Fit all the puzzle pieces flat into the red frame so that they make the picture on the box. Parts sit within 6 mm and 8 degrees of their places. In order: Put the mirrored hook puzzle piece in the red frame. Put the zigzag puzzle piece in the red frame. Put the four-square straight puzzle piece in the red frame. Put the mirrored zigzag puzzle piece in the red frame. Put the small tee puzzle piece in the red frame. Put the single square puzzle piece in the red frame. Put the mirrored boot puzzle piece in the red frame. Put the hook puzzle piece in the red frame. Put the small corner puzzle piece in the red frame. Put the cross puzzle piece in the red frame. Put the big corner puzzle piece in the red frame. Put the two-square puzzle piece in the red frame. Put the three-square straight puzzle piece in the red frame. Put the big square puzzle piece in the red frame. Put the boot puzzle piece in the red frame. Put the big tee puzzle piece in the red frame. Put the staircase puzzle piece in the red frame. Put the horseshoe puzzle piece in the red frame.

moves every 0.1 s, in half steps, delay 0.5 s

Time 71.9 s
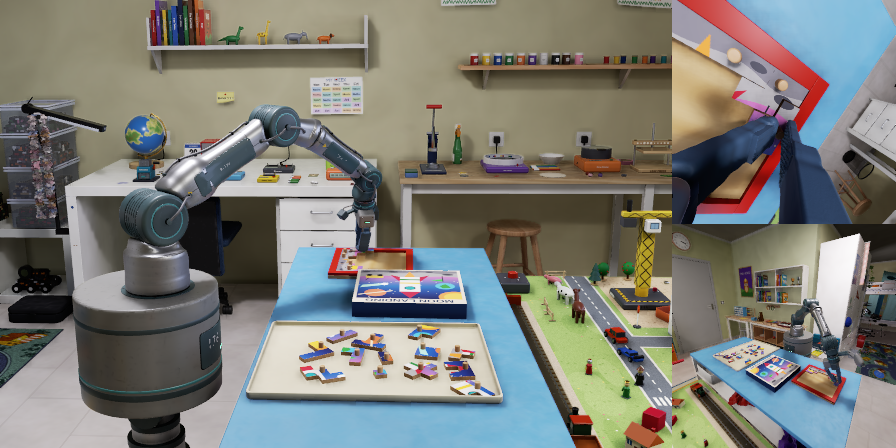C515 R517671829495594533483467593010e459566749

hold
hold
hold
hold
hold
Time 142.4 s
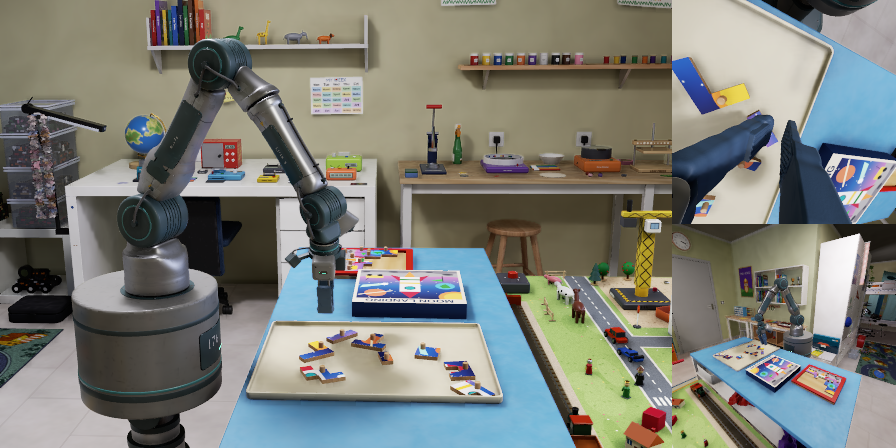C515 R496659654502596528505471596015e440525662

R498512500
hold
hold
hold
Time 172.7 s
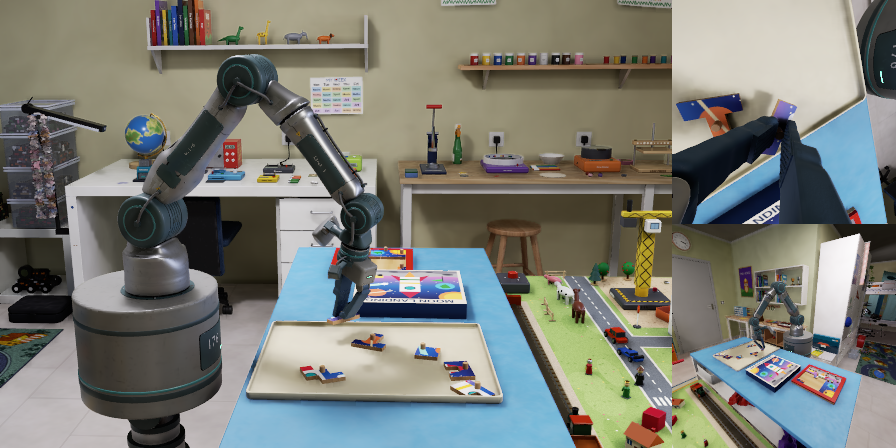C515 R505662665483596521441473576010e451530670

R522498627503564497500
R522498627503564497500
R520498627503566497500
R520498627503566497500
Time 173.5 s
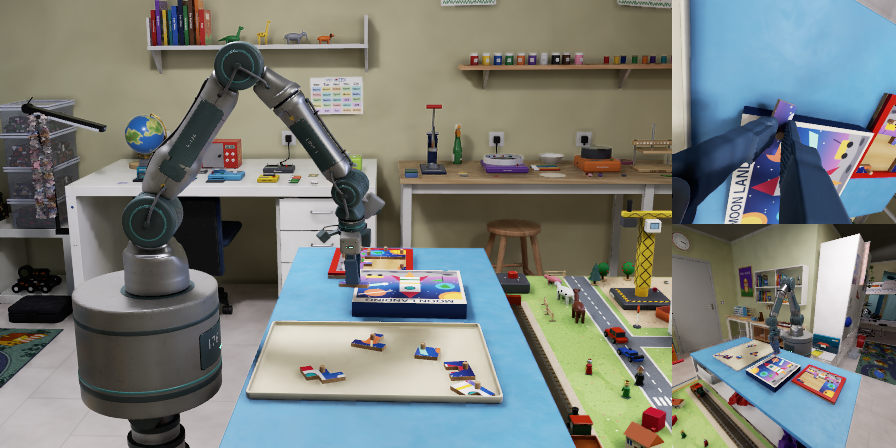C515 R513659715506596526521474594010e446525693

R519496614503560497500
R517498614503560497500
R517500614503562497500
R514506605502560498500
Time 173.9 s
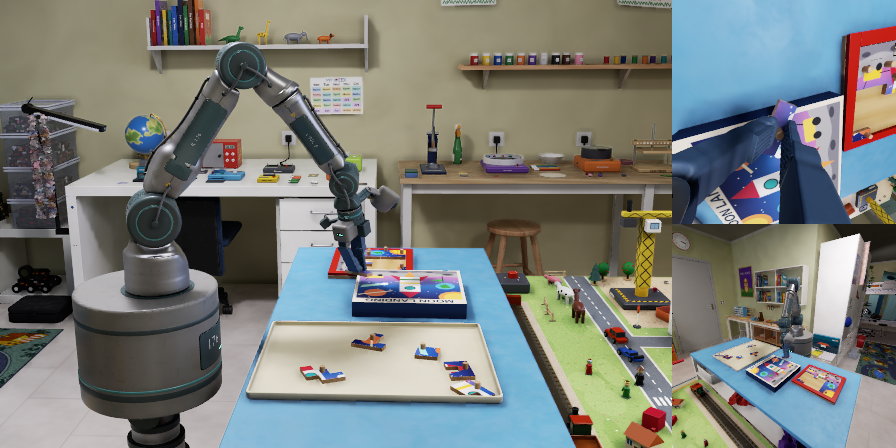C515 R517659740517596520559474576010e445527707

R513512591502556498500
R511520566502546498500
R505526544502536498500
R502528521502522498500
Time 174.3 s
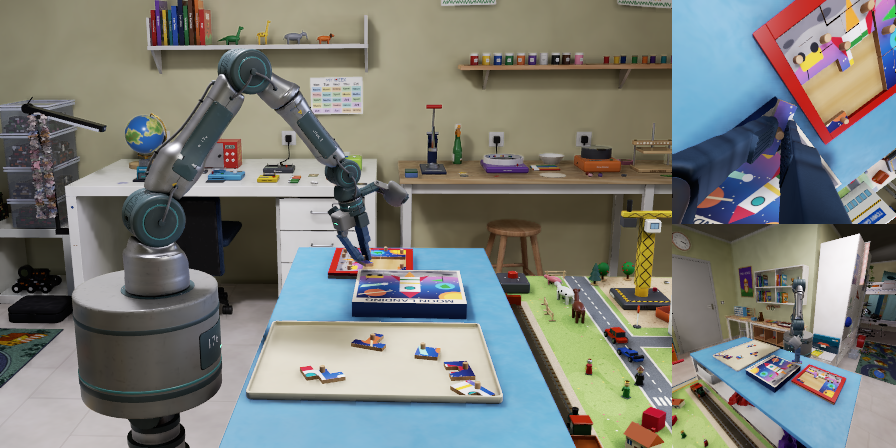C515 R520659764525596512585472545010e446533721

R498528508
R498520500
hold
hold
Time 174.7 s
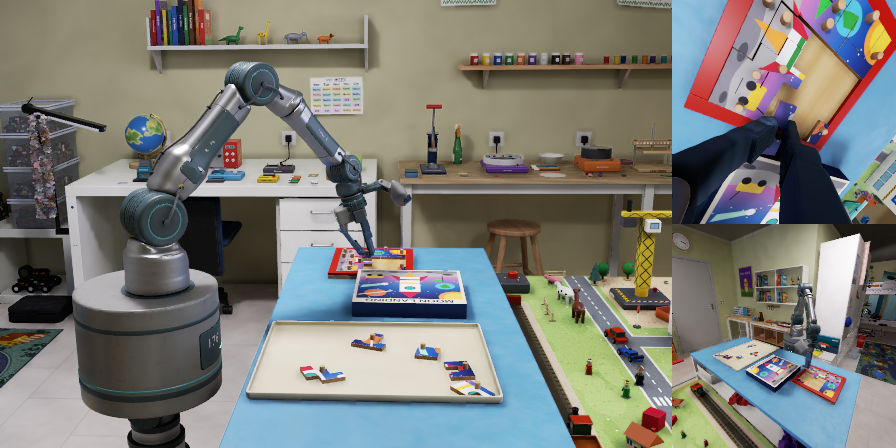C515 R523663781529596503595471512010e449541733

hold
hold
hold
R497496495
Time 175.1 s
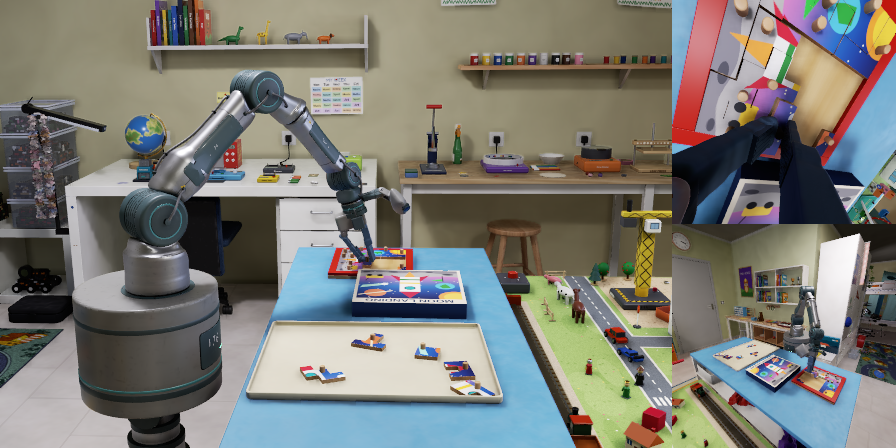C515 R523668783529596501596471505010e450544735

hold
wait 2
R500502500501502496500
R500506502502502492500
R498506502
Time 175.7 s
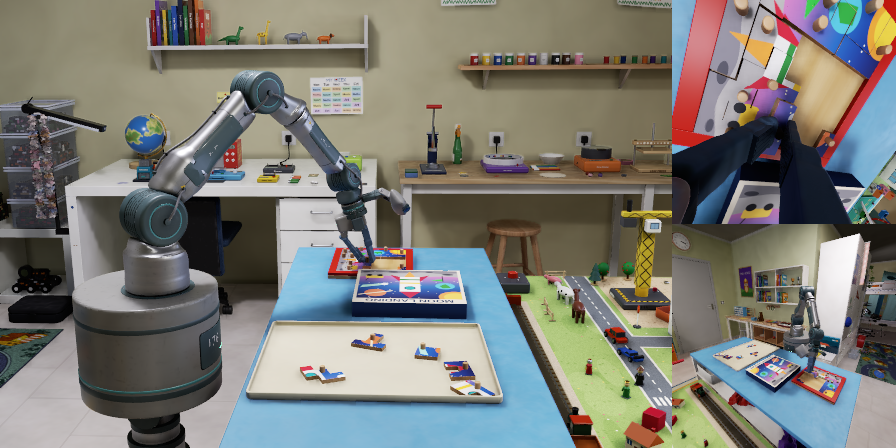C515 R523668782529596502596471505010e450543735

R498502500
R498502498
R498506500
R496508499
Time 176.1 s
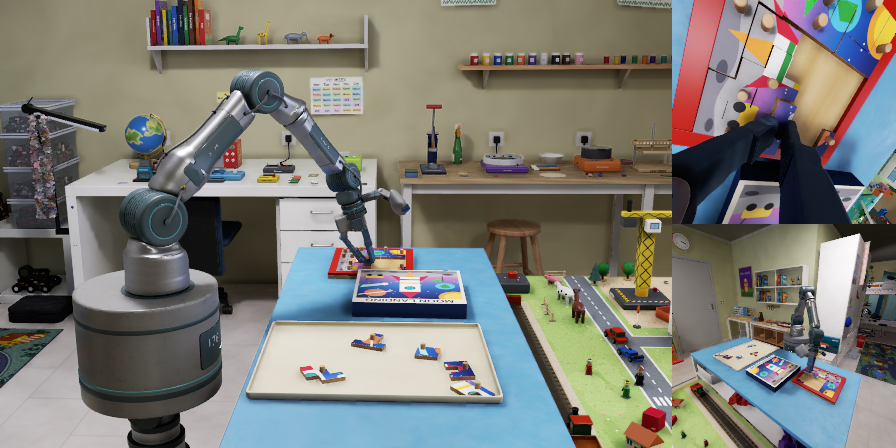C515 R523669783531595502595469504010e450544735

R496510499
R496510499
R497508497
hold
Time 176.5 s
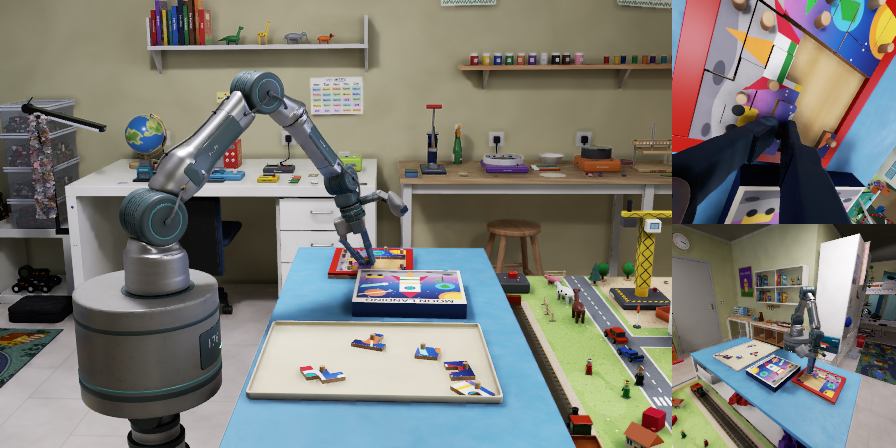C515 R524670783532595502595468504010e450544735

R497510497
hold
hold
R497502497
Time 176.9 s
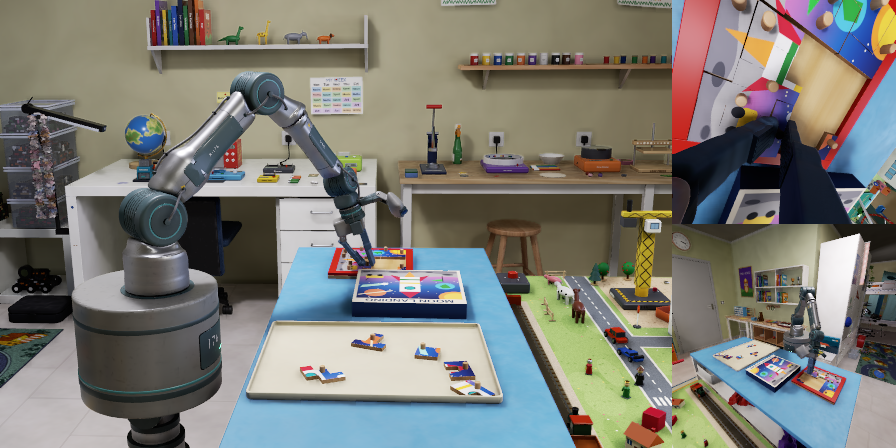C515 R523671783533594502594467504010e450545736

R497496497
R497488497
R497482497
hold
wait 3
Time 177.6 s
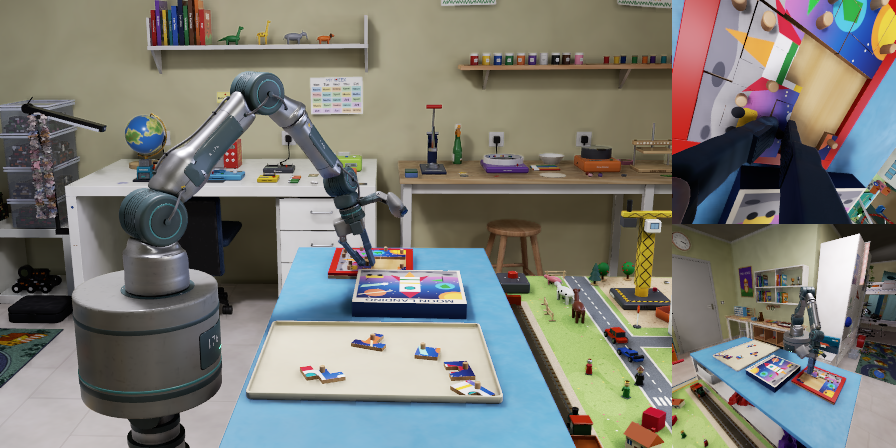C515 R523670783532595502594468504010e450544736

R500498500512506492500
R502498500523510487500
R498498500521508488500
R498498500
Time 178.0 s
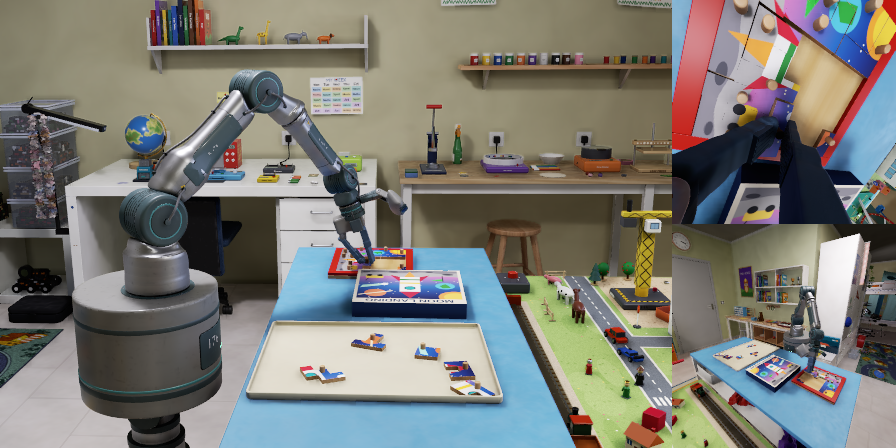C515 R523669783532595502595468504009e449543735

R498504500
R498508500
R497508497
R494506499
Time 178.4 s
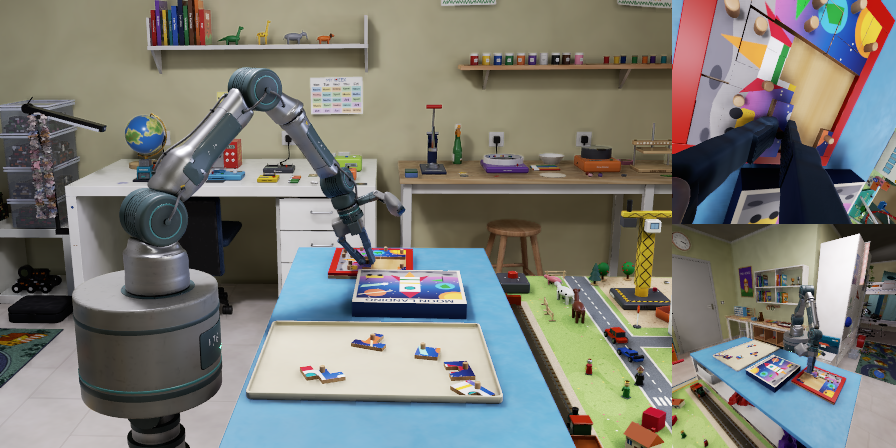C515 R524669783538592510592462496009e449541733

R494506499
hold
R497508497
hold
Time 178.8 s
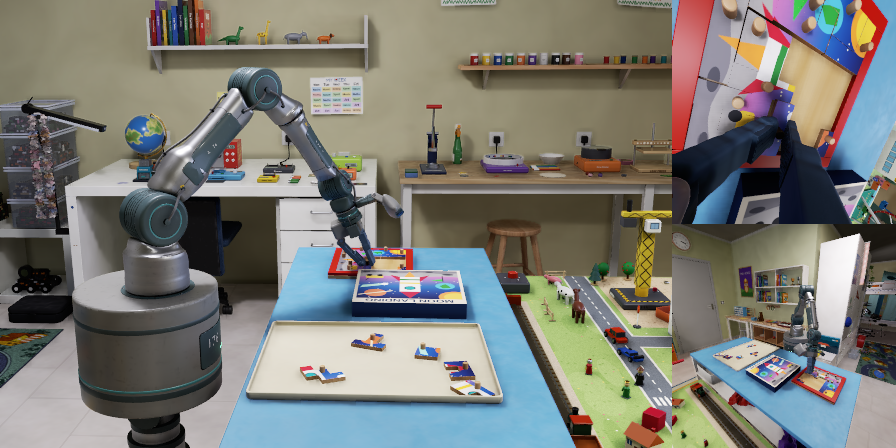C515 R524670783539591511592461496010e449542734

hold
R497500497
R497494497
R497488497
R496482499
R497484497
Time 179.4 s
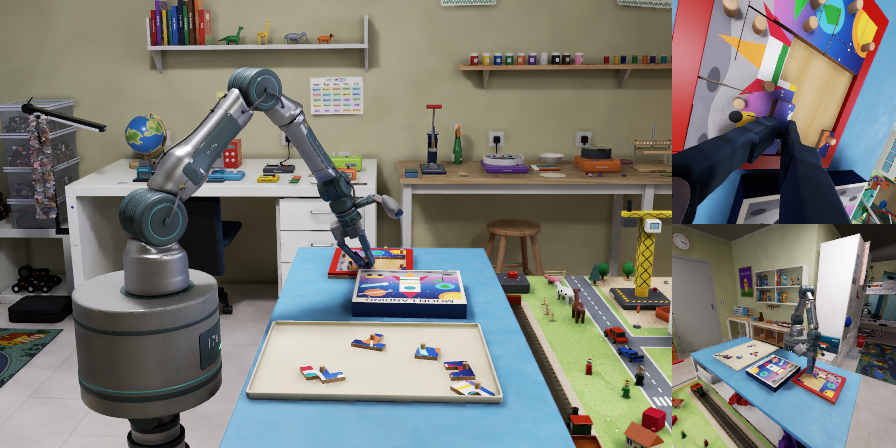C515 R524670783539591511592461496009e449542734

hold
hold
hold
R500500498486498499500
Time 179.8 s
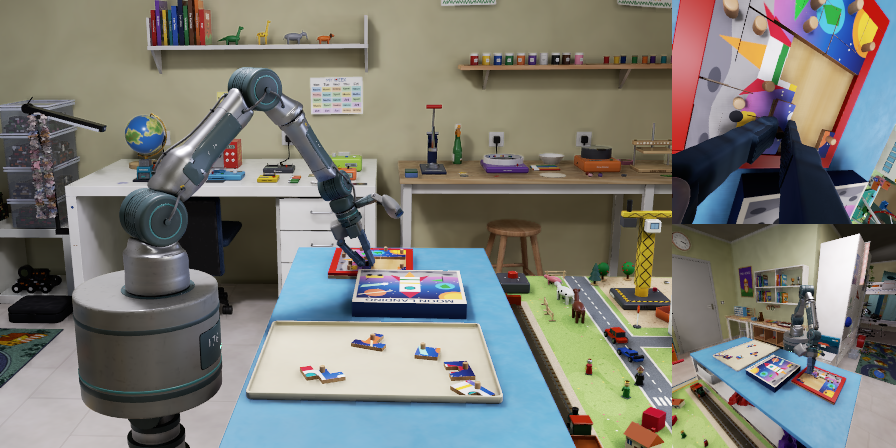C515 R523669783539591511592461496010e448541733

R500502498475498501500
R500502500480500500500
R498500498
R499500496
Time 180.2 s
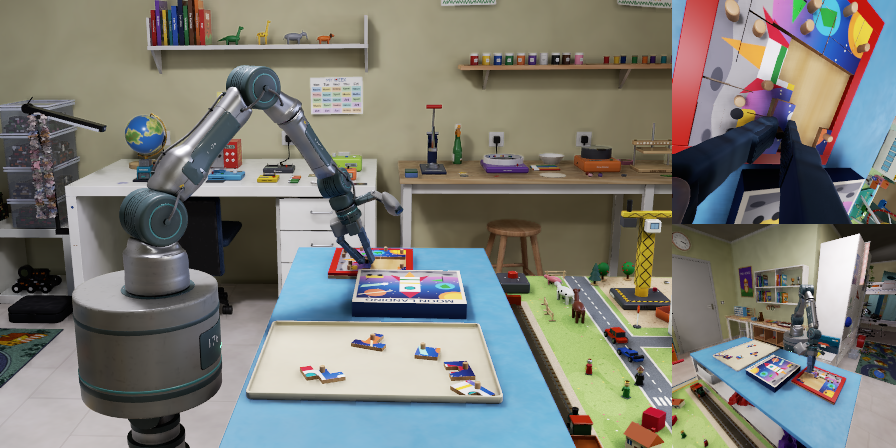C515 R523668783539592511592461496010e448541733

R498504498500500500500
R498508500
R496508499
R496506499
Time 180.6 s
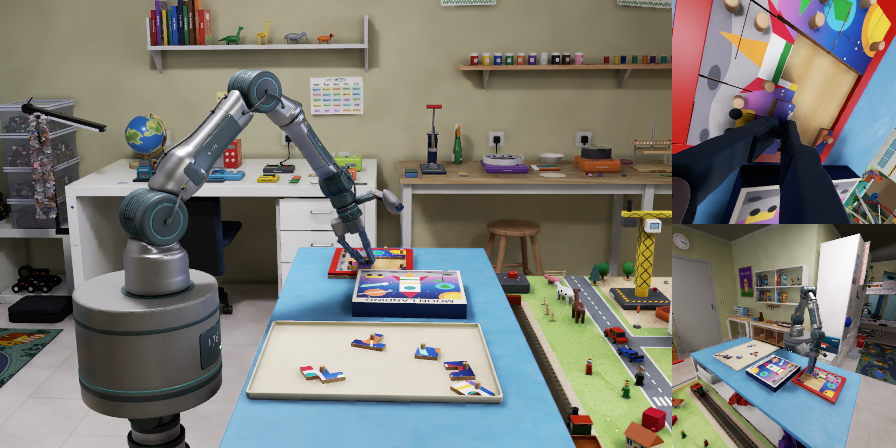C515 R524669783539592500592461501010e448543737

R496504499
hold
hold
R498500498500500500506
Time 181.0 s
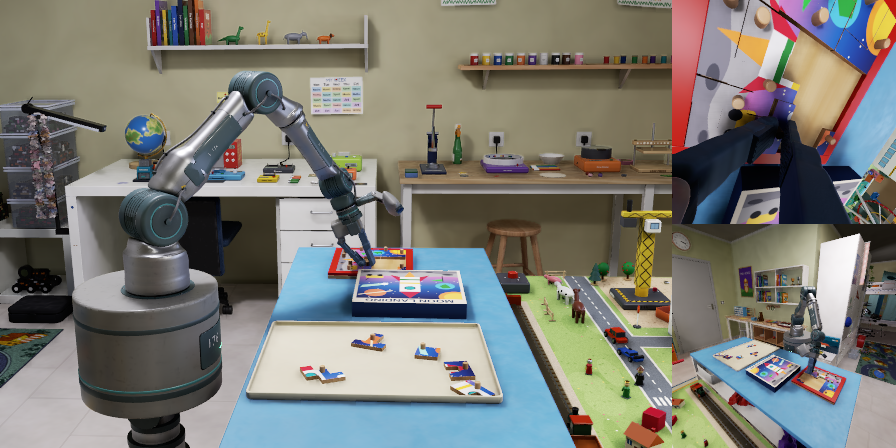C515 R524671783539592500592461501010e449544737

hold
hold
hold
hold
hold
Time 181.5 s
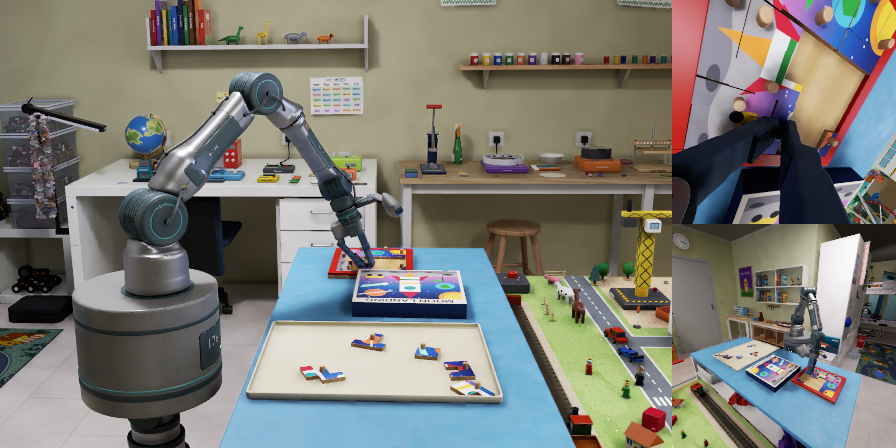C515 R523672783539592500592461501009e449545737

R497498497
R497492497
R496482499
R498470498500498500500
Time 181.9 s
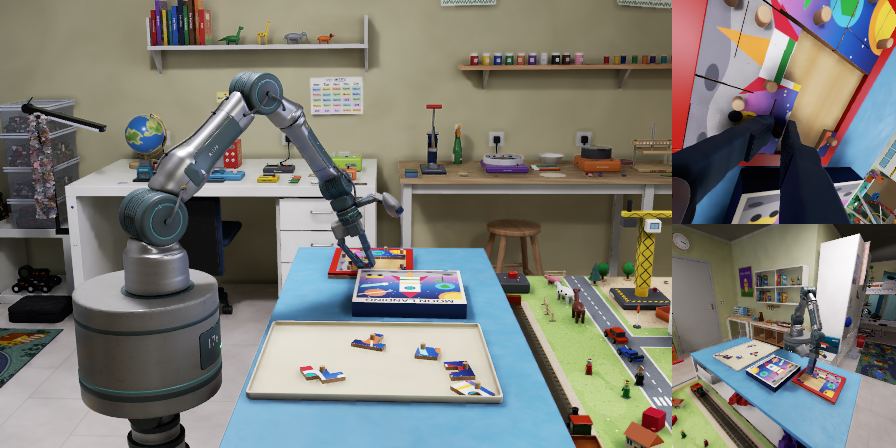C515 R524671783539592500592461501014e449545737

R501458488500494500500
R504452472498488502500
R509452449498482502500
R512460423497476503500
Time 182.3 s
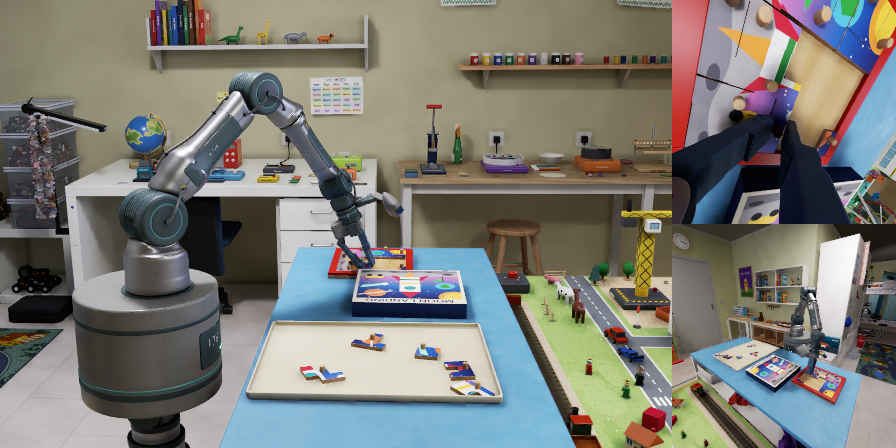C515 R523670783539592500592461501016e449544737

R518474395497470503500
R521486380498466502500
R521494374498464502500
R521496372498464502500
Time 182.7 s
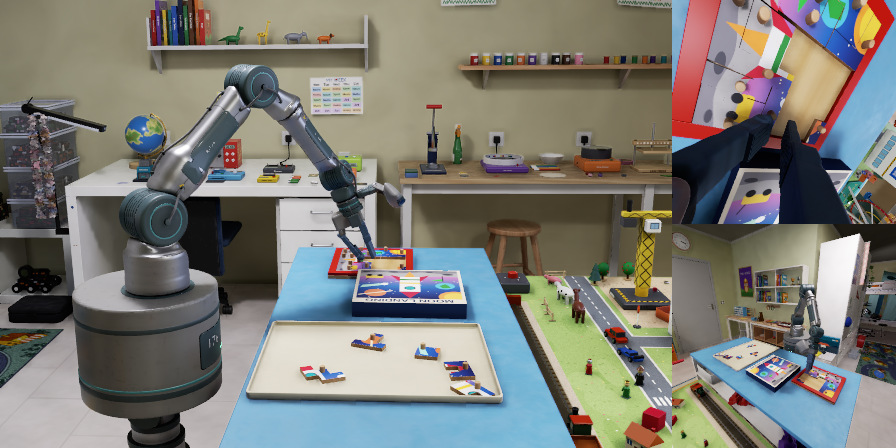C515 R524662778538593502592462508016e446538731

R521496372495464503500
R521498372495464503500
R521498372495464503500
R521498372498464502500
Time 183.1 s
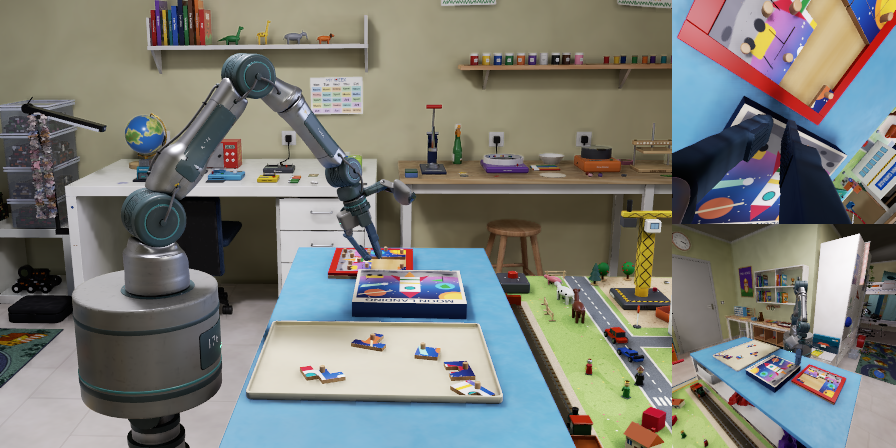C515 R529659755535593509589464529016e447532717

R521496372498462502500
R519498373497462503500
R521498374497464503500
R521498372498464502500
